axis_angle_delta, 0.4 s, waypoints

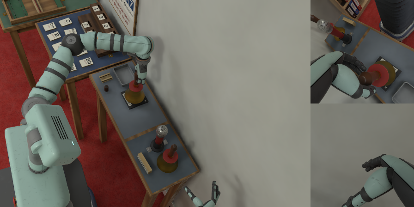R 542 -250 372, 20 93 -31, 98 -20 6, 81, tips 13 -10 103, 18 89 104, 3 90 105. L 545 354 205, 1 45 -89, 2 89 45, 37, tips 13 -14 105, 18 -64 105, 3 -64 105. Base. Camera 167 -432 1416, 28 44 -85, 92 -36 12

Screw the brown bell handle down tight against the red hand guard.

right position: 0.0 0.0 0.0; rotation: -0.51 0.14 -0.85 0.2
left position: 0.1 0.2 0.0; rotation: 0.00 0.00 1.00 53.3; gripper: 3.7; thumb: 0.0 0.0 0.0; index: 0.0 0.1 0.0; middle: 0.0 0.1 0.0
